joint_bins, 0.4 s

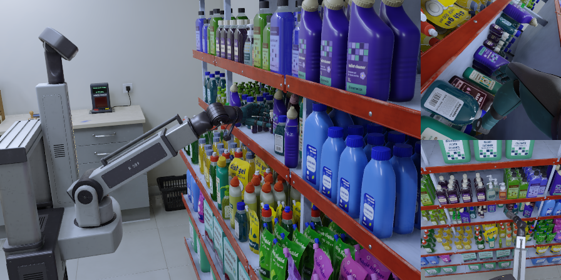R joints 13 119 77 45 -50 -122, 742 -55 447, 94 -28 -22, 29 96 0, 93, tips 15 -16 119, 22 109 116, 4 111 120, -13 111 116, -28 107 94. Torso joints 513. Base. Camera 167 -1565 832, 21 94 -27, 97 -23 -4

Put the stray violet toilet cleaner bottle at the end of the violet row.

162 127 130 155 111 107 254 128 128 128 128 128 128 128 128 128 128 128 128 128 128 128 128 128 128 128
